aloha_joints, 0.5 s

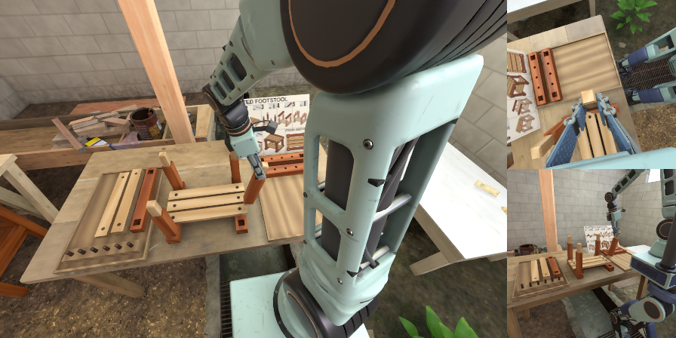R joints -23 9 -3 119 -19 59 120, 394 45 989, 0 -31 -95, -100 0 0, 23. Torso joints 324. Base. Camera -3 123 1457, 65 -10 -75, -15 -99 0
[-0.399, 0.165, -0.059, 2.083, -0.331, 1.029, 2.099, 0.17, 0.324, 0.000, 0.000, 0.000]

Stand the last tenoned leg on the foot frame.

[-0.686, 0.316, 0.063, 2.015, -0.473, 1.300, 2.561, 0.00, 0.324, 0.000, 0.000, 0.000]
